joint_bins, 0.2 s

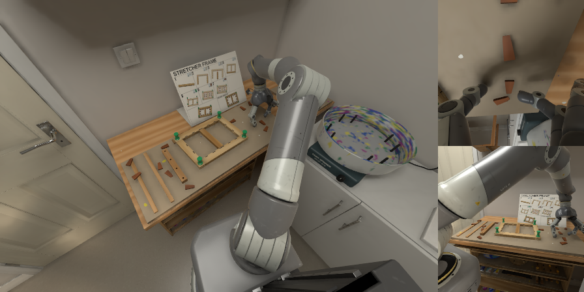R joints 44 50 31 70 -66 93 39, 601 -350 47, -23 -16 -96, 26 -96 10, 60, tips 0 -61 176, 30 122 159, 0 22 160, -30 125 157. Torso joints 707. Camera 11 130 690, 59 -22 -78, -35 -94 0

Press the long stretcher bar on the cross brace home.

128 128 128 128 128 128 128 106 128 129 128 128 124 131 128 127 128 128 124 132 128
